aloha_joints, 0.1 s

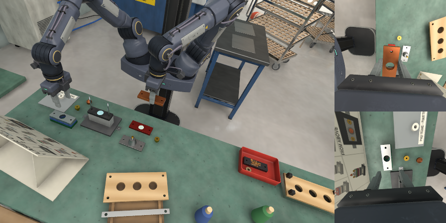R joints 6 45 3 71 -24 65 -83, 579 -270 945, -1 0 -100, -100 0 1, 52. L joints -13 31 11 92 -26 68 -55, 469 102 1032, 0 1 -100, 100 0 0, 42. Torso joints 535. Base. Camera 1032 253 1576, -68 -10 -73, -30 94 16
[-0.222, 0.534, 0.192, 1.610, -0.460, 1.189, -0.962, 0.38, 0.102, 0.784, 0.054, 1.244, -0.427, 1.131, -1.442, 0.47, 0.535, 0.000, 0.000, 0.000]

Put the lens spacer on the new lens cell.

[-0.222, 0.532, 0.193, 1.609, -0.458, 1.191, -0.963, 0.29, 0.160, 0.856, 0.043, 1.196, -0.435, 1.081, -1.485, 0.47, 0.535, 0.000, 0.000, 0.000]
